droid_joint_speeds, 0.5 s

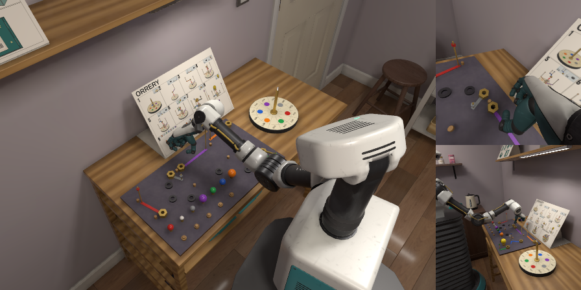R joints 39 16 72 41 -80 -15, 610 -266 875, -9 28 -95, 95 31 0, 21, tips 16 22 106, 17 72 107, 6 44 74, -10 40 66, -21 40 60. Torso joints 353. Base. Camera 14 391 1902, 36 -56 -75, -84 -55 0

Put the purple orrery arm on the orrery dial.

[0.00, -0.01, -0.12, 0.03, 0.07, -0.12, 0.79, 0.000, 0.000, 0.000, 0.000, 0.000, 0.000, 0.000, 0.000, 0.000, 0.000, 0.000, 0.000, 0.000, 0.000, 0.000, 0.000, 0.000, 0.000, 0.000]
